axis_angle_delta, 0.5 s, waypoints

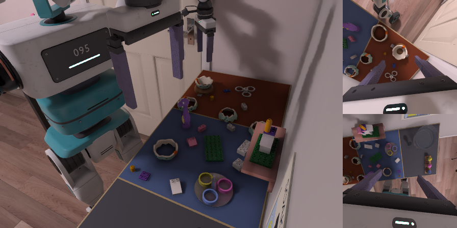R 440 7 1211, 0 0 -100, 0 -100 0, 128. L 161 557 998, 0 0 -100, -85 53 0, 107. Base. Camera 762 -262 1472, -56 53 -63, 73 68 -8

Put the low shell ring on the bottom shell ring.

right position: 0.0 0.0 0.0
left position: 0.0 0.0 0.0; rotation: -0.35 0.92 0.16 0.1
base: -2.8 0.0 -0.7
